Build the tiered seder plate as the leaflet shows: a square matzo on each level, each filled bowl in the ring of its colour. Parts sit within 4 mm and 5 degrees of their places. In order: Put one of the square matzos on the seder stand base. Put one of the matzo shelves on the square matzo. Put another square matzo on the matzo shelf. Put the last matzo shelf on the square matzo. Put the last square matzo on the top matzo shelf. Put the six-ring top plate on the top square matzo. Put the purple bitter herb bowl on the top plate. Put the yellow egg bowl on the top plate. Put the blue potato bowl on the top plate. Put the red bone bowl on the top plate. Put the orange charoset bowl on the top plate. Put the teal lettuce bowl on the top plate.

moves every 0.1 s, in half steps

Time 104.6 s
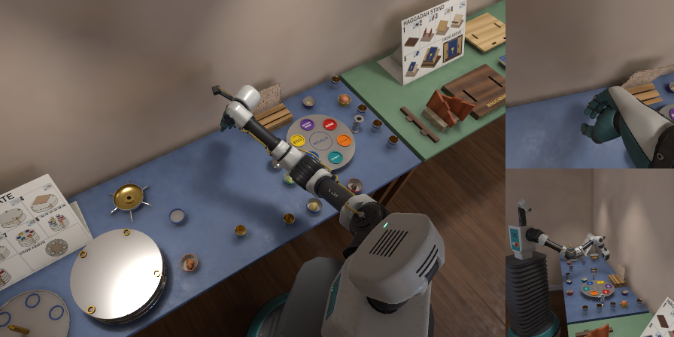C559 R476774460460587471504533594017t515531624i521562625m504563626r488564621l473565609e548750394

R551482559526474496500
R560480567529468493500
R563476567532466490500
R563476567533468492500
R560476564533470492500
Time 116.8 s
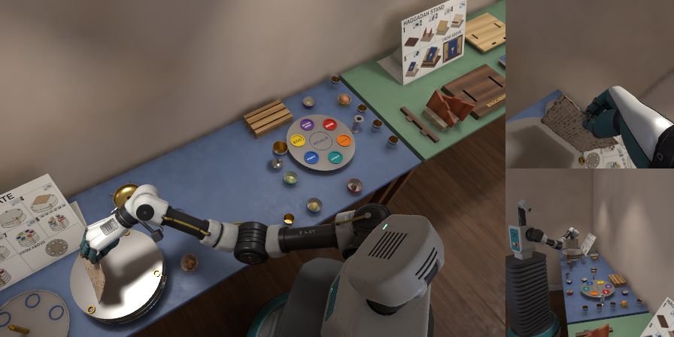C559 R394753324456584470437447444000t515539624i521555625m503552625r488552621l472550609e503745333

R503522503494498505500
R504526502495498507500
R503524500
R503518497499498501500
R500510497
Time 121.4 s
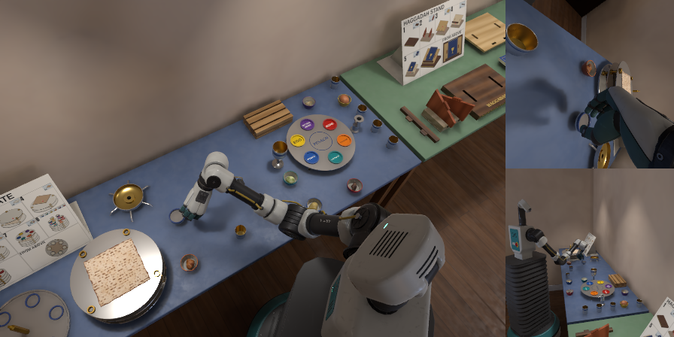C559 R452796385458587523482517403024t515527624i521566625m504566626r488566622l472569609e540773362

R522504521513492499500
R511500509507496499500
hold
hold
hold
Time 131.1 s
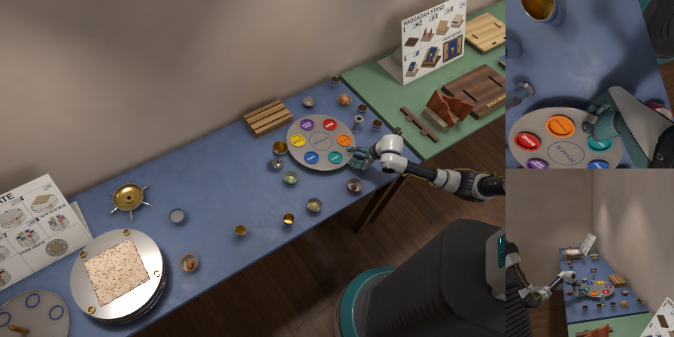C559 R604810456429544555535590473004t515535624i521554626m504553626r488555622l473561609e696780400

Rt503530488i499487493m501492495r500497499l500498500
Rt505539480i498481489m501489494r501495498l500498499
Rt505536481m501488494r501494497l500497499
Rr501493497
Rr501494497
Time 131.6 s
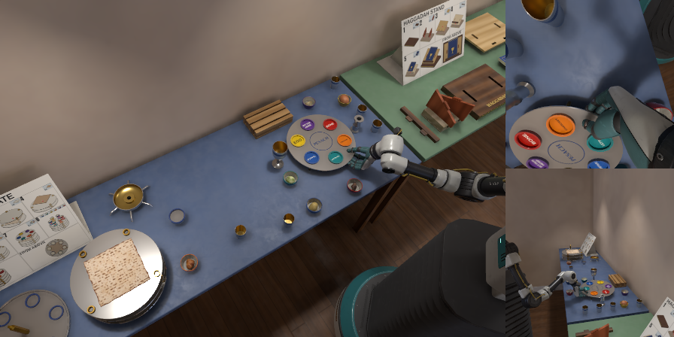C559 R604810456429544555535590474000t515540624i523553625m504553625r488555622l473561609e696780400

hold
hold
R499492499500502503500
R499486499501502504500
R497478500505500506500
R496470501508500509500
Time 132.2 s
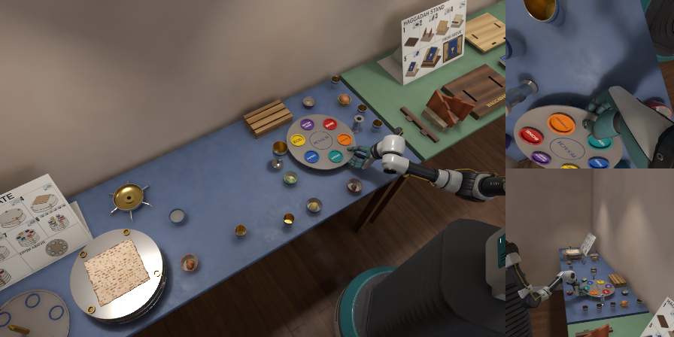C559 R603808456428540557532592476000t516540623i523553625m504553626r488555621l473559609e697780400

R493464501512500513500
R493458501515500516500t504534482i496480490m501487493r500496498l501499500
R493458501517500519500
R493460504520500522500
R490462504521500527500r500499500l499500500
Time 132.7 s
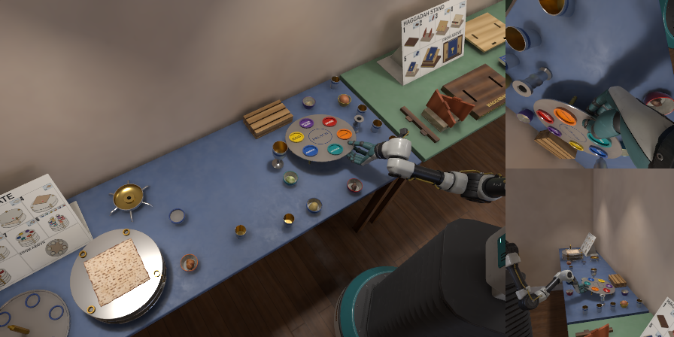C559 R601798458423519561516598490000t516540624i521553625m501552625r488551620l474558609e702780399

R490462504523498528500
R490460501523498525500
R492458500523498520500t504535481r500499500
R493452498518498514500
R494446500512500508500
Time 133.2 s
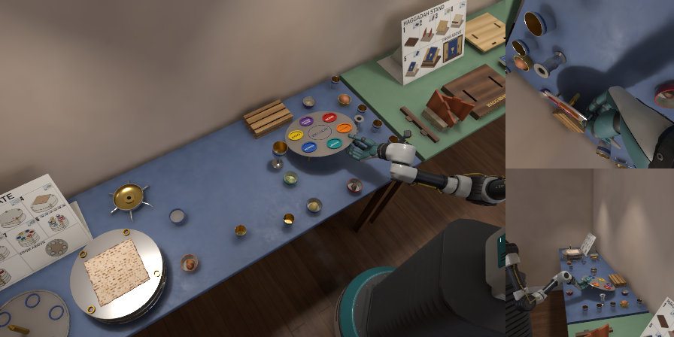C559 R599788459421496561501600507000t516538624i521553625m501552625r488551620l473558609e706781397

R490440507510508508500
R485444513507516507500i499482491m504487493r501498500l500499500
R472450520505524509500
R459454523505530509500
R445456520505532509500
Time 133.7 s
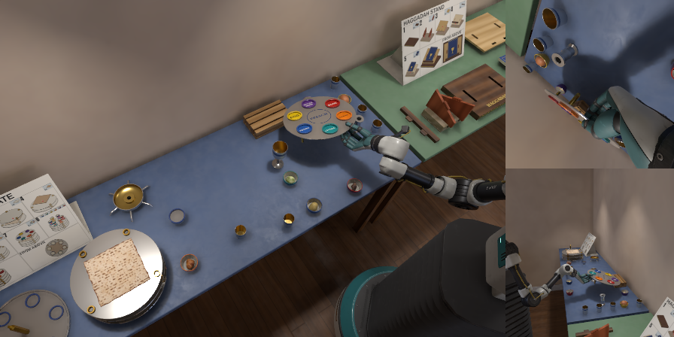C559 R593776464434491574499599511000t516539624i518553624m503553625r488550621l473557609e691783394

R437456517505534509500
R434458514505530509500
R437460511505526509500t502535481r500498499
R453468508504520507500
R469476504504512504500
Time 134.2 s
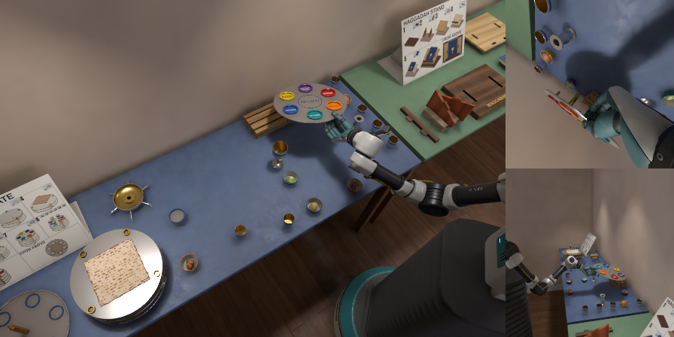C559 R579768468452488587498599512000t515539624i518553624m503553625r488550620l473557609e661780387

R486486499504506504500
hold
hold
R503494497507500505500
hold
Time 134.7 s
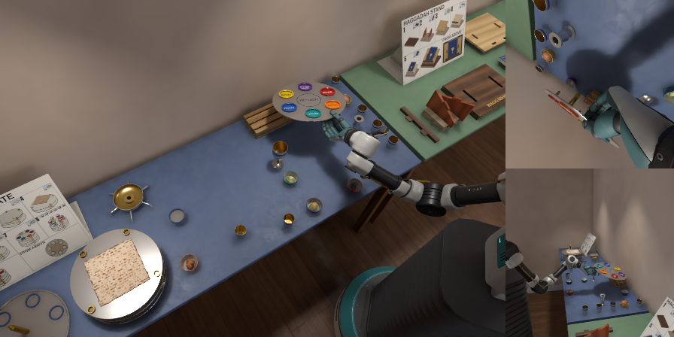C559 R577767469455487588497599513000t515539624i518553624m503553625r488550620l473557609e658779386

hold
hold
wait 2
R503490497t501535481r500497498
hold
hold
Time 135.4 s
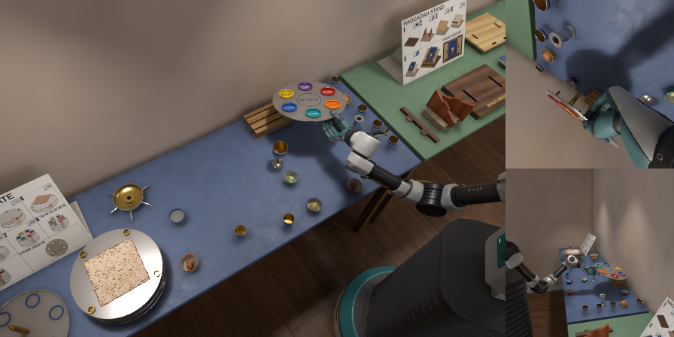C559 R577766469454487588497599513000t515539624i518553624m503553625r488550620l473557609e658779386

hold
hold
B503502504
B509507510
R499494496505500503500 B517512517
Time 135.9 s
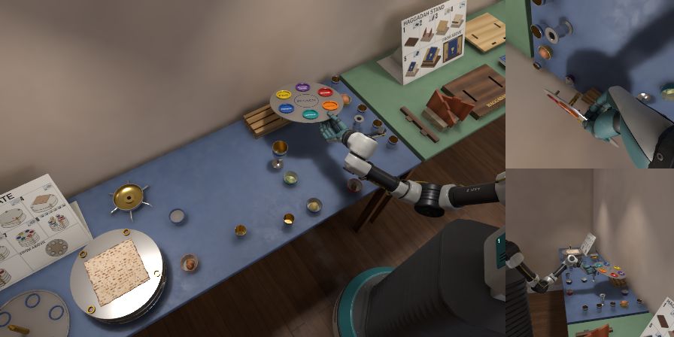C559 R574766467453487587497599513000t515539624i518553624m503553625r488550620l473557609e655779385

B523517524
B529521531
B533525537
B538528541
B541531544
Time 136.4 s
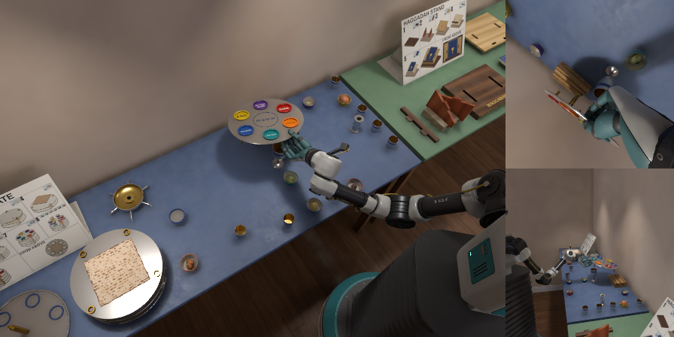C559 R532766442442486580495599513000t515539624i518553624m503553625r488550620l473557609e628779374

B544534548
B545535550
B546536552
B546535551
B545534549
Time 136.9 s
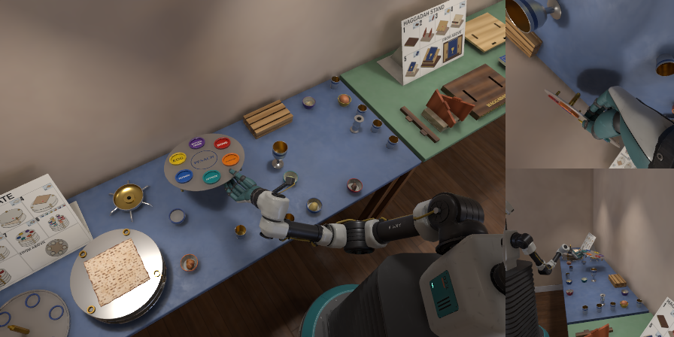C559 R481766398427486567492599512000t515539624i518553624m503553625r488550620l473557609e589779351

B543533547
B540531544
B536528540
Rt500535481r500498499 B532524536
B527520530
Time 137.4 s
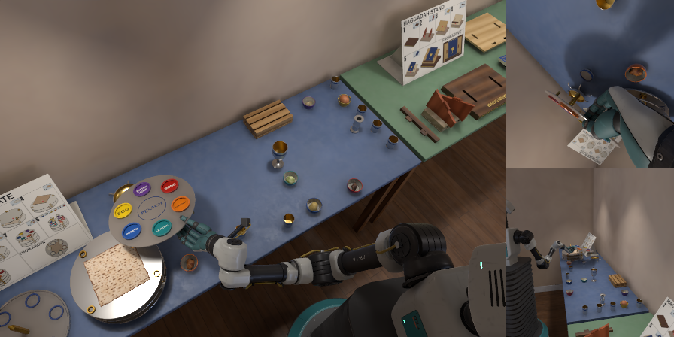C559 R447766356418486555491599511000t514539624i518553624m503553625r487550620l473557609e561779326

B522515523
R504492501 B515511516
B508506509
hold
hold
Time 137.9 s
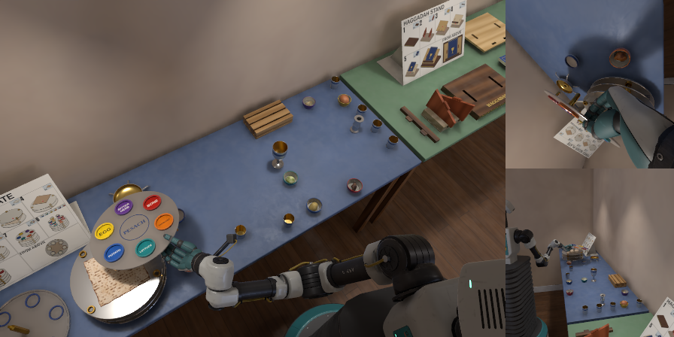C559 R439766345415486552490599510000t514539624i518553624m503554625r487550620l473557609e552779317

hold
hold
hold
hold
hold
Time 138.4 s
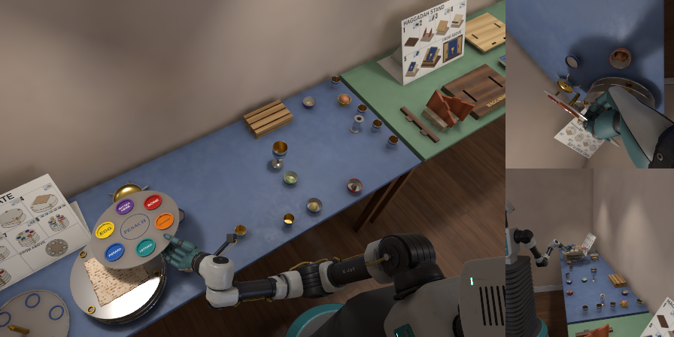C559 R439766345415486552490599510000t514539624i518553624m503554625r487550620l473557609e552779316

hold
R499494494503500504500
R490492488507502503500
R479492474511504502500
R468492461513506502500
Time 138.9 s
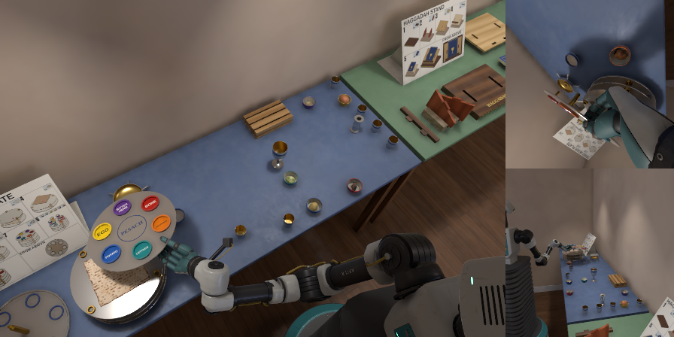C559 R436766342416485553492599515000t514539624i518553624m503554625r487550620l473557609e549777313

R461490444513504502500
R457488433513504502500
R459484422
R462484418507500503500
R469482424
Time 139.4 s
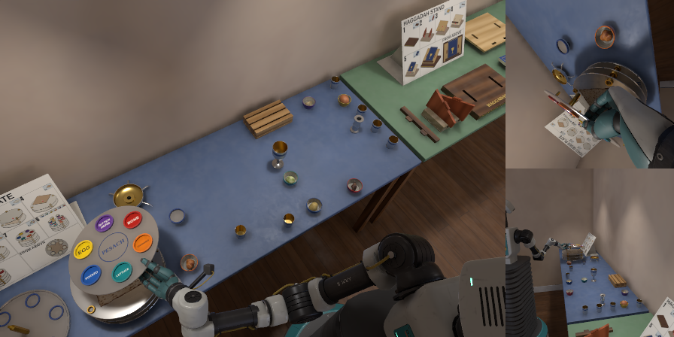C559 R425765323417483554494598522000t514539624i518553624m503554625r487550620l473557609e539769298

R475482435505500505500
R485486456
R493488473503498506500
R500492488
hold
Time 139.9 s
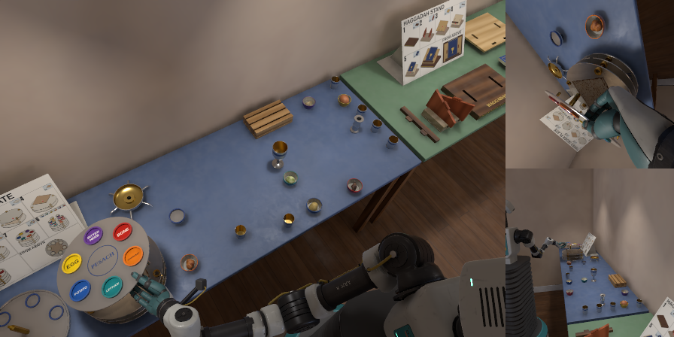C559 R421763315417482553494597523000t514539624i518553624m503554625r487550620l473557609e536764292

R504492499503500504500
hold
hold
R504500499
R504506499501502506500
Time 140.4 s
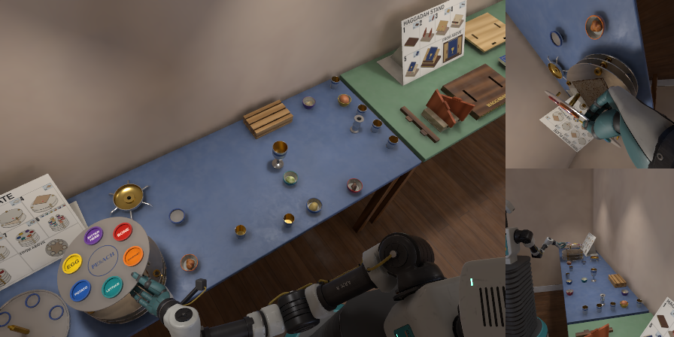C559 R421764315417483553494597523000t514539624i518553624m503554625r487550620l473557609e536764292

R504516499
R504522497501504506500
R506526497
R506522497
R506516499498502502500
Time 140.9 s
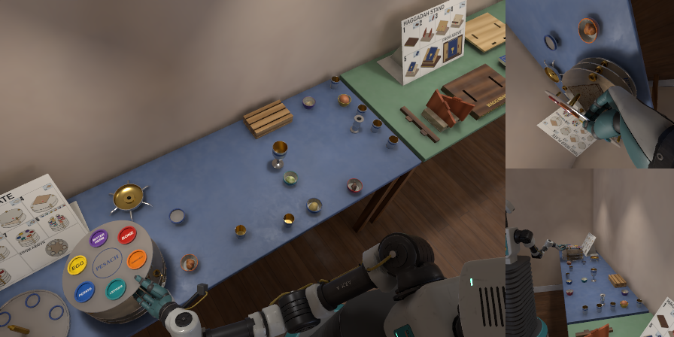C559 R422771315418482555494597522000t514539624i518553624m503554625r487550620l473557609e536764292

R506512499494502499500
R506510499487502494500
R508510498481502487500
R510508498478502482500t500534482
R509508496476500480500
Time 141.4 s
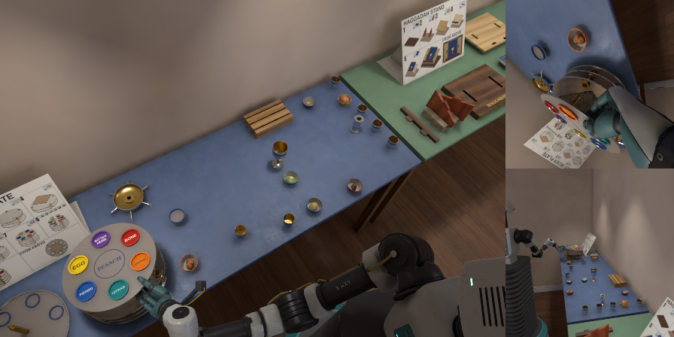C559 R423776315418501558506600507000t514540624i518554624m503552625r487550620l473557609e535763292

R509508494475500478500
R509508494477502478500
R509508496477502478500
R509510496475502478500t501532483r501496498
R507510497475502478500
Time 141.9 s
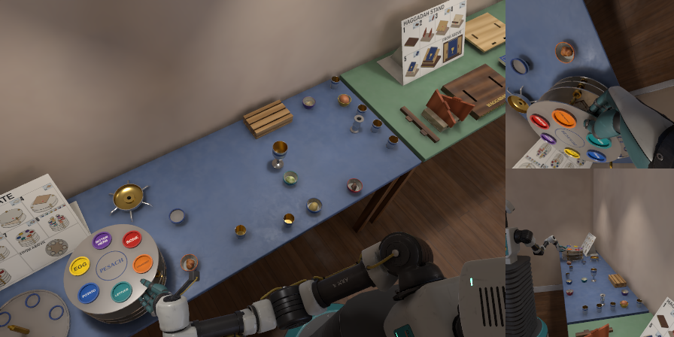C559 R424780314422528556525596486000t513541623i518554625m503553626r487553621l473557609e530758293

R507510497478502480500
R507512497483500485500
R507514497488500490500t502531484i501480490r502492496l500499500
R507512497
R506508499495502495500t501524489i501484493m502489494r501493497
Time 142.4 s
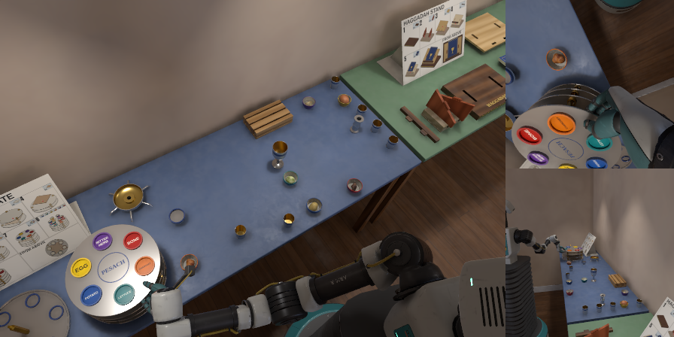C559 R425785314426541552534591476000t513540623i523553625m503553626r487555621l473559609e527754295

R504504499t500509497i497494498m501496498r500498499l500499500
Rt499500500i495501500m499501500r499501500l500501500
R504502499t500498500i495504500m498504500r500503500l499502500
Rt501496500i498505500m499505500r500505500l499505500
Rt502488500i499513500m500514500r500511500l499508499
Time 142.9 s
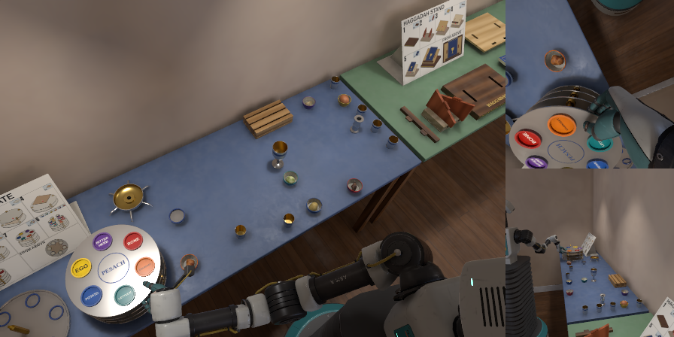C559 R425786314427544552536590475007t512536624i519558625m503558626r486559622l471564610e526753295

Rt503488500i501511500m501510499r501510500l501510499
Rt502493500i502506500m501506499r501505500l501504499
Ri502500500l501500500
hold
hold
Rl500499500
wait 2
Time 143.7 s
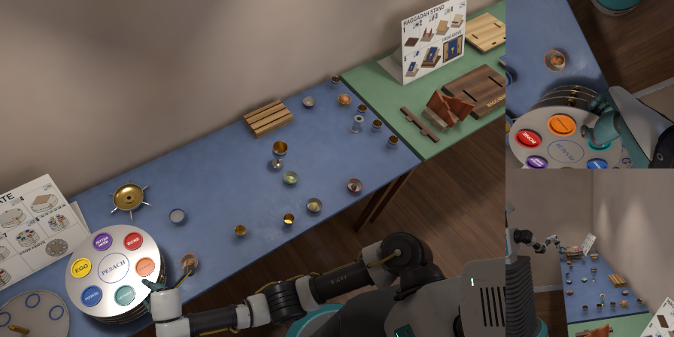C559 R425786314427544552536590475024t515527624i521566625m504566625r487566622l473569609e526753296

R507494497500498498500
R513494491497498496500
R522492486495500493500
R527486483492500489500
R529476480494498491500
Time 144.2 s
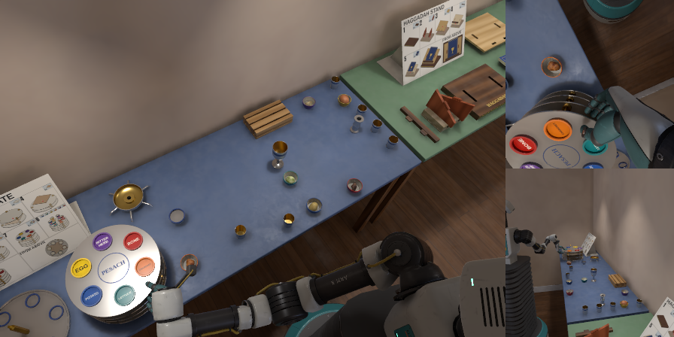C559 R429784311429550549541587471024t515527624i521566625m504566625r487566622l473569609e527754295

R527464483497500494500t500493501i500507500m500507500r500507500l500507500
R524456489496504501500t500481501i500519500m500519500r500515500l499519500
R522454500495510505500t500477500i500523500m500519500r500521500l499522499
R523464512491520506500m500517500r500517500l500516498
R523476522485528505500r500511500
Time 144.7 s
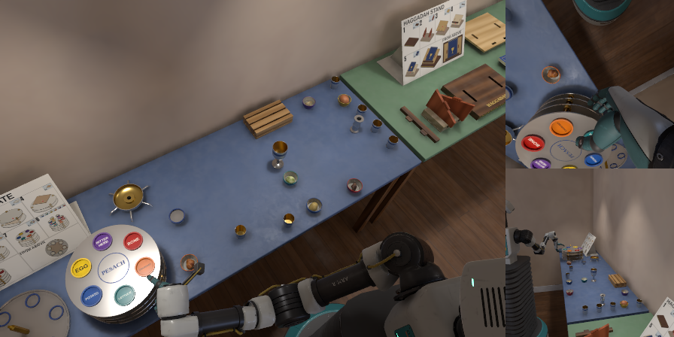C559 R435775311433552553536585462069t515505624i521589625m504588626r487588622l472591608e528756294

R524488530478536504500m500504500
R527496534473540505500
R528500537471542506500
R530500539470544504500
R528500537470544504500
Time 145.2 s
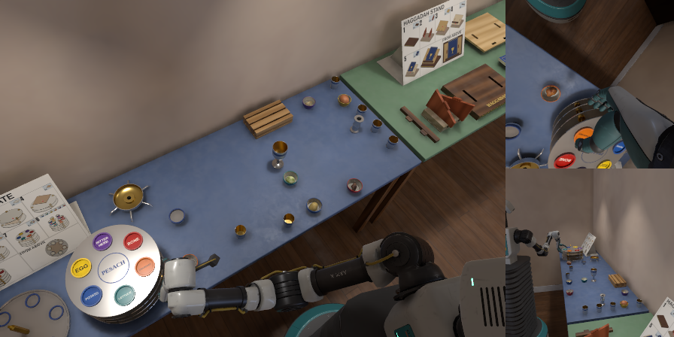C559 R442776321451564560514573433072t515503624i521590625m504590626r487591622l472592608e529759304

R528498539470546504500
R524500540470546504500
R522498539470544502500
R517498535474540501500
R514498532478536502500
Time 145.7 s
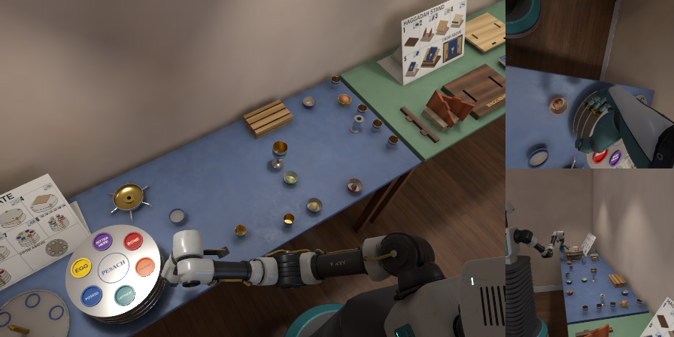C559 R448777331473578557483554418072t515503624i521590625m504590626r487591622l472592608e530762319

R510498522484526501500
R509498515490516500500
hold
hold
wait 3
R500498500
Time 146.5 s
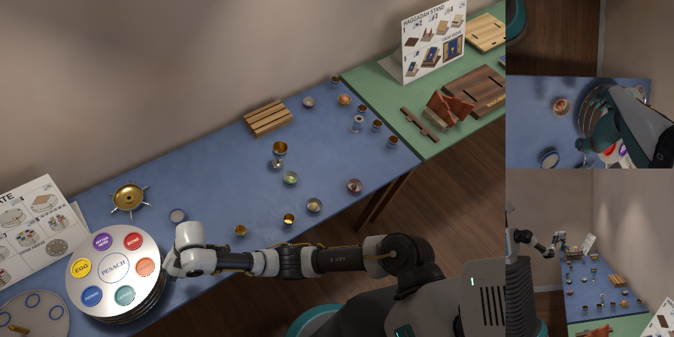C559 R449778333478581554475549416072t515503624i521590625m504590626r487591622l472592608e531762324

hold
hold
hold
hold
B499497496
B498491488
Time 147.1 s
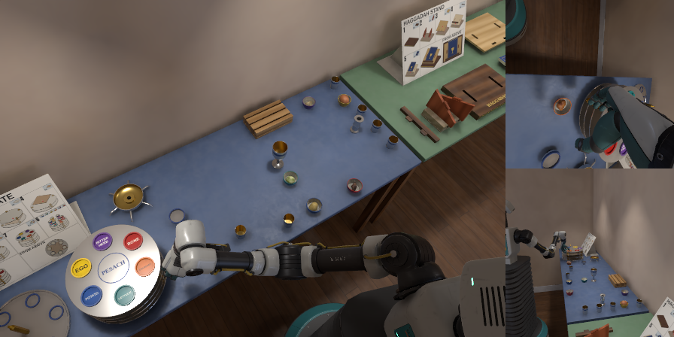C559 R450778335478581555474549417072t515503624i521590625m504590626r487591622l472592608e532762325

B496484480
B494478472
B493473464
B491469457
B489464452
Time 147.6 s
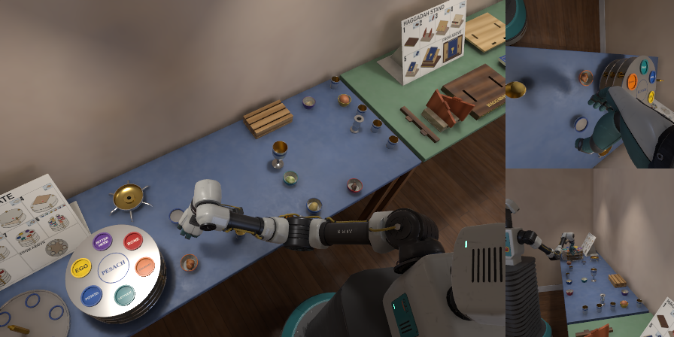C559 R459778366485581556465549420072t515503624i521590625m504590626r487591622l472592608e540762347

B488460447
B488457442
B487456440
B486454439
B486453437
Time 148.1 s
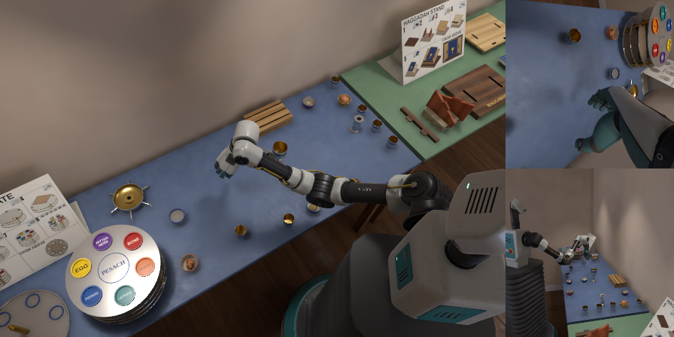C559 R490778426499581558447549431072t515503624i521590625m504590626r487591622l472592608e561762384

R504494495501502502500 B486454437
R502496496 B486455439
R502496496500500500500 B487457442
B488460446
B489464451
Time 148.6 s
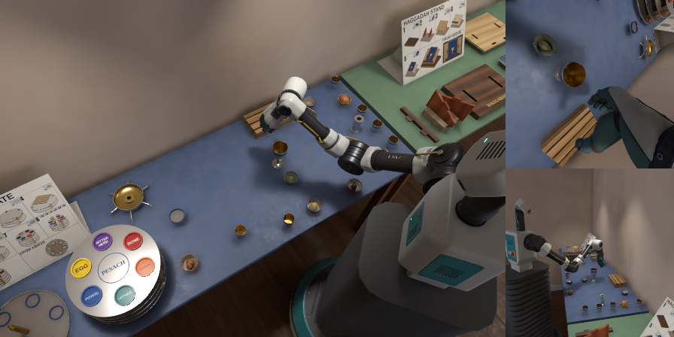C559 R531778473512581557432549445072t515503624i521590625m504590626r487591622l472592608e591762417

B491467456
B493473463
B494478471
B495484479
B497490487
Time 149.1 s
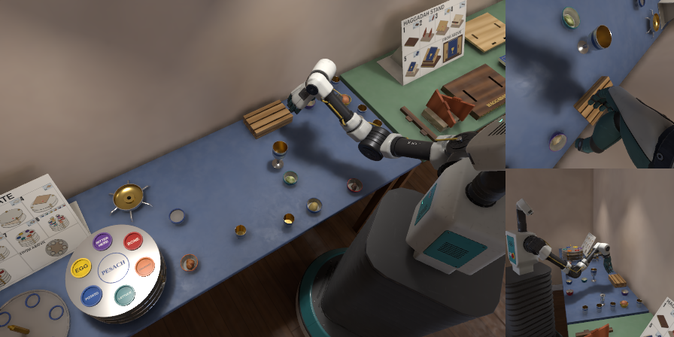C559 R556778493518581555426549453072t515503624i521590625m504590626r487591622l472592608e611762432

B499496495
R498496496
hold
hold
hold
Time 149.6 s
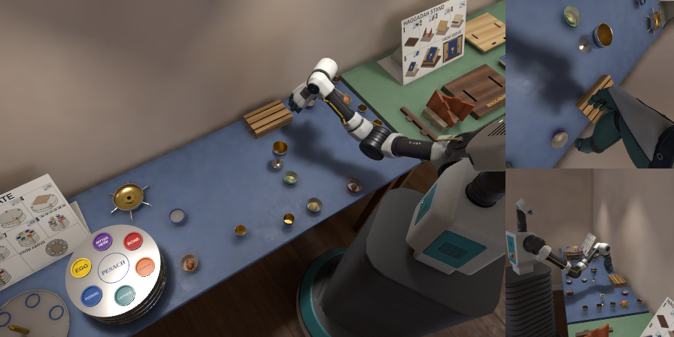C559 R556778494519581555426549453072t515503624i521590625m504590626r487591622l472592608e613762433

hold
hold
hold
hold
R502498501499504502500
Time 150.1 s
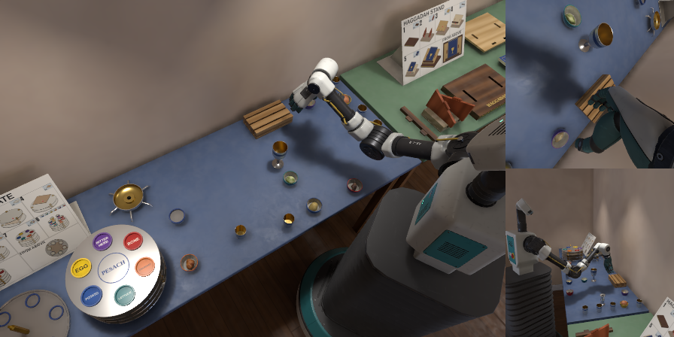C559 R557778494519581555426549454072t515503624i521590625m504590626r487591622l472592608e613762433

R503502510498508503500
R507508521495516506500
R506512528491522511500
R508518535489530514500
R510522539488534516500
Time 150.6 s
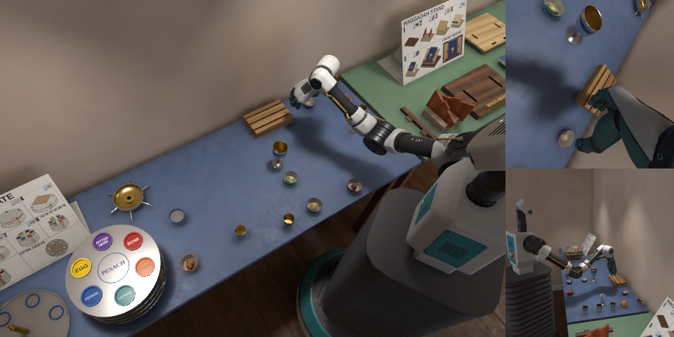C559 R558782501522587545415539466072t515503624i521590625m504590626r487591622l472592608e616760437

R512524540486534517500
R512522540486534517500
R512522540486536517500
R512522540485536519500
R515522540485536519500
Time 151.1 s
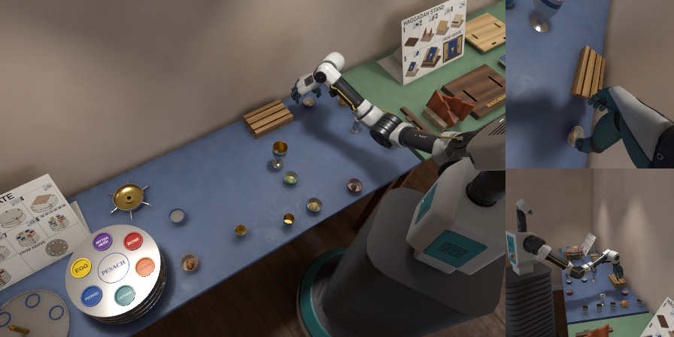C559 R561789511519595526403522491072t515503624i521590625m504590626r487591622l472592608e623757444

R516522538486536517500
R517524536486536517500
R519522538485536519500
R519522538487536520500
R517520536488536518500
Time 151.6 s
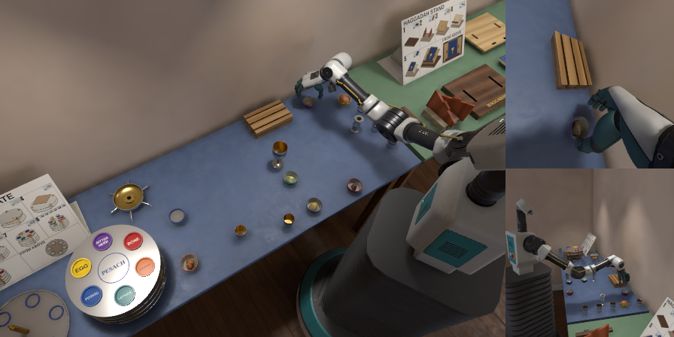C559 R565797521509599508403507521072t515503624i521590625m504590626r487591622l472592608e628755448

R515518532489532517500
R513514526489526514500
R511508519493520509500
R506502512497514508500
R502498504
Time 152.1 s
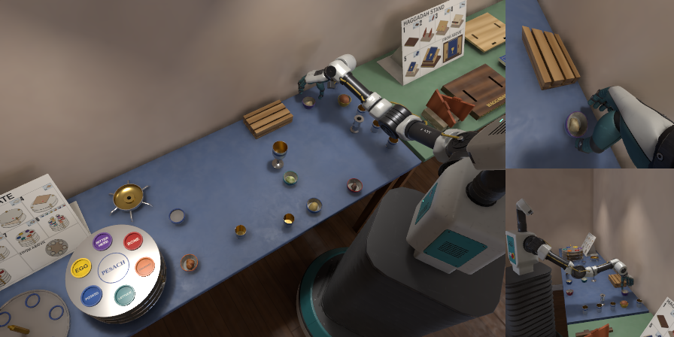C559 R566800527500600500408500539072t515503624i521590625m504590626r487591622l472592608e630753450

hold
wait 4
R502496494
hold
hold
hold
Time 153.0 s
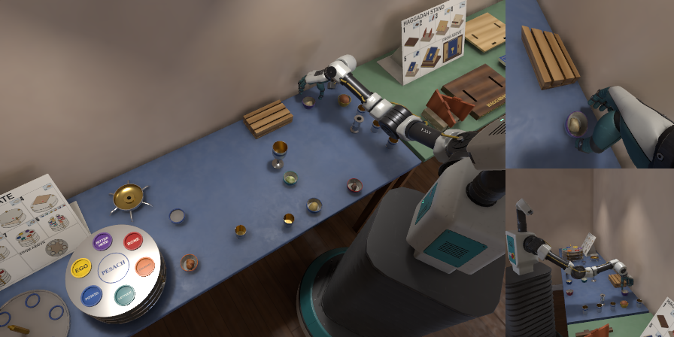C559 R567800527500600500408500539072t515503624i521590625m504590626r487591622l472592608e631753450

R501504496
R501514496
R501530496
R501538496500500500500
R501540496
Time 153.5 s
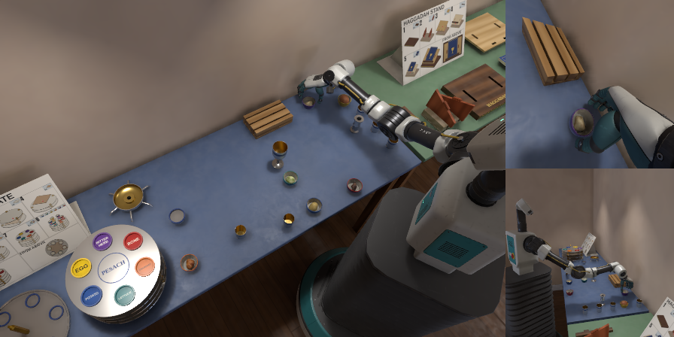C559 R567808526500600500408500539072t515503624i521590625m504590626r487591622l472592608e629754449

R501536496
R501526496
R501516496
R502504497
hold
